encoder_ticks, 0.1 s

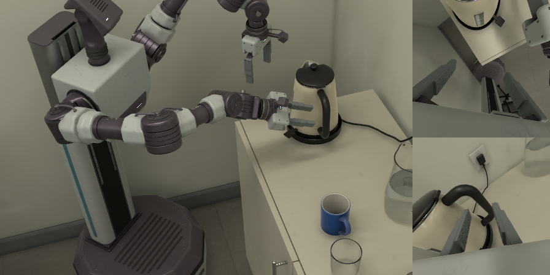R joints 106 1 -105 86 -26 -34 145, 670 209 156, 74 57 -35, 50 -82 -26, 45. L joints 154 28 -137 98 -77 51 142, 462 261 232, 0 0 -100, 0 -100 0, 104. Torso joints 587. Camera 1244 -1101 1444, -43 58 -69, 85 52 -9
3252,2064,851,3030,1750,1658,3696,45,3797,2372,494,3163,1170,2627,3665,104,587

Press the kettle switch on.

3279,2087,855,3093,1703,1691,3699,45,3797,2371,492,3161,1169,2627,3663,104,586
